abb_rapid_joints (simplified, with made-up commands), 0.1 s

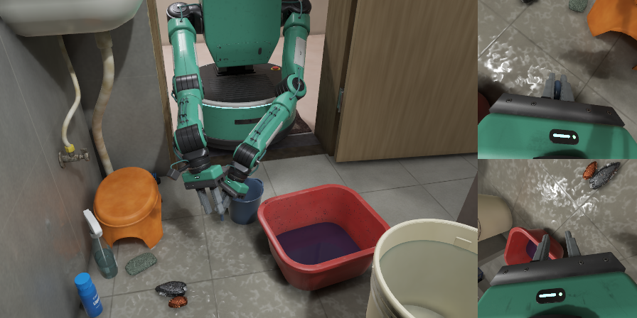R joints 65 0 6 30 8 -73 33, 887 -234 254, 39 20 -90, -54 -74 -40, 32. L joints 55 -14 -65 31 61 -44 -27, 713 -200 93, 27 -51 -82, -87 -48 2, 11. Torso joints 14. Camera 1670 -293 950, -82 14 -56, 18 98 -2
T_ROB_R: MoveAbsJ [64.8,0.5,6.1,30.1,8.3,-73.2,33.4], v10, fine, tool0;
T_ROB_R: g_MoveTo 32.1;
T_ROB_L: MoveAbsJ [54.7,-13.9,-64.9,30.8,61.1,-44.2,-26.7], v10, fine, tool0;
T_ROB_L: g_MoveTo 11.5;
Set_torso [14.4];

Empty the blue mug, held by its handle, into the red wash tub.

T_ROB_R: MoveAbsJ [64.9,0.5,6.2,29.9,8.3,-73.2,33.4], v10, fine, tool0;
T_ROB_L: MoveAbsJ [54.6,-14.1,-64.9,30.2,61.2,-44.1,-27.1], v30, fine, tool0;
T_ROB_L: g_MoveTo 0.1;
